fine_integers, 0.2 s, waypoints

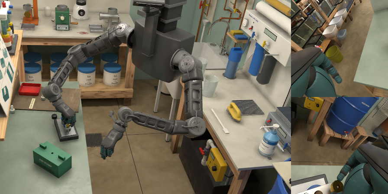R 492 -190 107, 0 -2 -100, -34 94 -1, 15, tips 16 26 124, 15 67 125, 7 45 63, -10 43 56. L 553 202 188, 1 0 -100, -98 -18 -1, 16, tips 15 -25 124, 15 -69 126, 7 -43 74, -10 -40 66. Base. Camera 1422 1078 1342, -66 -52 -54, -68 73 12
49201,-19014,10696,5365,-30880,233,1526,1560,2573,12415,1473,6709,12527,693,4489,6320,-1006,4263,5621,55339,20188,18781,-24048,20105,-18,1558,1464,-2531,12430,1505,-6864,12555,657,-4315,7393,-975,-4015,6596,0,0,0

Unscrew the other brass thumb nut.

49143,-19080,10796,-1585,-31335,108,1486,1588,2590,12411,1473,6727,12526,691,4495,6319,-1004,4268,5616,55337,20161,18794,-24041,20098,-18,1539,1461,-2542,12431,1494,-6885,12561,571,-4300,7399,-976,-4014,6606,-4,-12,-1
